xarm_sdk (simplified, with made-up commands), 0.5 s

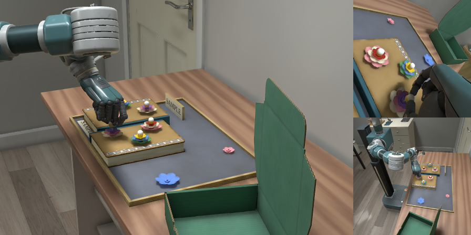R 413 -168 890, -3 -6 -100, 50 -86 4, 3, tips 18 34 106, 19 58 108, 6 45 63, -10 43 56, -22 41 51. Base. Camera 12 -1523 1530, 37 84 -40, 92 -40 -1
arm.set_servo_cartesian([413.3, -167.8, 889.8, 177.7, 3.2, 30.1])
arm.set_gripper_position(23)
arm.move_thumb(18.0, 33.9, 106.4)
arm.move_index(19.4, 57.7, 108.3)
arm.move_middle(6.3, 45.4, 62.9)
arm.move_ring(-9.9, 43.4, 55.8)
arm.move_little(-22.2, 41.4, 51.1)
base.move(0.0, 0.0, 0.0)

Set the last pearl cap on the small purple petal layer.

arm.set_servo_cartesian([412.7, -167.9, 878.8, 177.7, 3.1, 30.1])
arm.set_gripper_position(0)
arm.move_thumb(18.8, 41.8, 102.3)
arm.move_index(20.3, 49.7, 104.1)
arm.move_middle(6.3, 45.4, 63.0)
arm.move_ring(-10.0, 43.6, 55.5)
arm.move_little(-21.4, 41.8, 51.6)
